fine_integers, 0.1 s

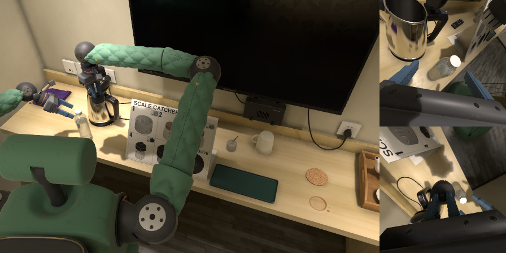R 714 88 320, -1 -1 -100, -79 61 0, 18. L 730 245 194, 12 -75 -65, -90 -36 26, 107. Base. Camera -381 -350 1205, 71 1 -70, 2 -100 0
71364,8850,31960,13888,-28081,39,1779,72990,24482,19433,20494,-12128,7039,10680,0,0,0

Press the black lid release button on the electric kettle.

74056,13929,31041,14709,-27744,-68,0,72135,25801,15757,17708,-14264,8594,10680,4,10,3
